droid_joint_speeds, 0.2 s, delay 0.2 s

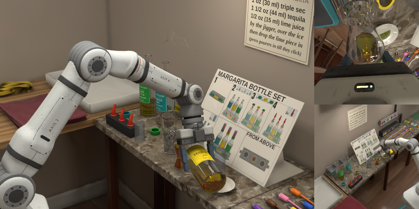R joints -10 34 89 -26 66 115, 633 14 87, -2 -42 -91, 100 -3 -1, 77. Torso joints 398. Base. Camera 23 -1228 865, 33 86 -38, 93 -36 0

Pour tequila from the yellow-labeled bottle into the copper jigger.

[0.00, 0.00, 0.00, 0.00, 0.00, 0.00, 0.39, 0.000, 0.000, 0.000, 0.00]
